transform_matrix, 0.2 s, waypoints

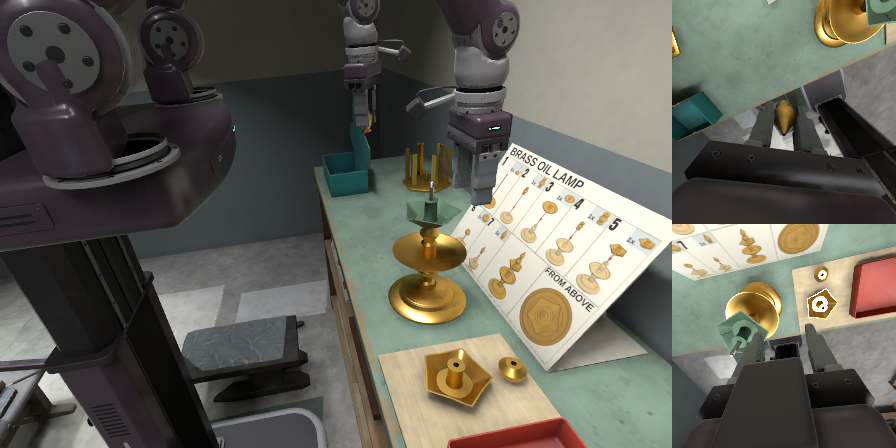R 521 -93 305, 2 0 -100, -1 -100 0, 58. L 425 234 353, 1 0 -100, -58 -81 0, 29. Base. Camera 249 -589 553, 9 87 -49, 99 -15 -8
right matrix: 1.000 -0.010 0.020 0.521 -0.010 -1.000 -0.002 -0.093 0.020 0.002 -1.000 0.305; gripper: 0.058
left matrix: 0.812 -0.584 0.010 0.425 -0.584 -0.812 -0.003 0.234 0.010 -0.004 -1.000 0.353; gripper: 0.029
base: 0.000 0.000 0.000

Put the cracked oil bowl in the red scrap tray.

right matrix: 1.000 -0.009 0.011 0.508 -0.009 -1.000 0.001 -0.044 0.011 -0.001 -1.000 0.317
left matrix: 0.812 -0.584 0.011 0.425 -0.584 -0.812 -0.004 0.234 0.011 -0.004 -1.000 0.353; gripper: 0.000
